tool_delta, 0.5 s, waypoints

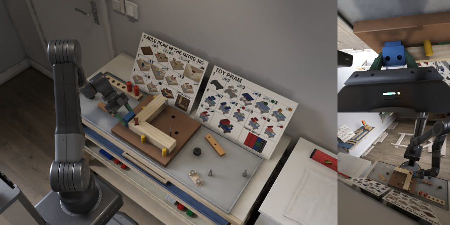R -195 1148 957, 57 71 -43, 60 0 80, 57. Base. Camera 1226, 0 75 66, 100 0 0

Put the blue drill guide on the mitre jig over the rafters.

R513499513500500500510 B500500500
